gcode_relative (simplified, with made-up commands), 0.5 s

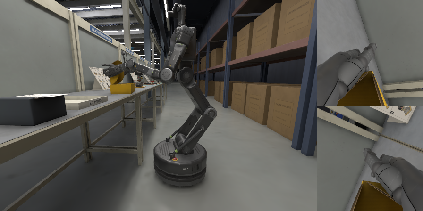R 609 -85 1026, 73 69 3, 64 -66 -40, 0, tips 64 96 80, 23 80 105, 5 85 111, -14 78 106, -31 78 101. L 616 70 1027, 65 -76 3, -71 -58 40, 0, tips 64 -96 80, 23 -81 105, 5 -84 111, -13 -79 106, -31 -69 91. Base. Camera 272 1312 938, -5 -98 -18, -100 6 -2

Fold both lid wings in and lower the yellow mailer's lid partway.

T1 G91 G1 X1.5 Y16.9 Z-0.1
T1 M100 (little) -2.6 5.2 2.9
T2 M100 (little) -1.0 0.5 1.2
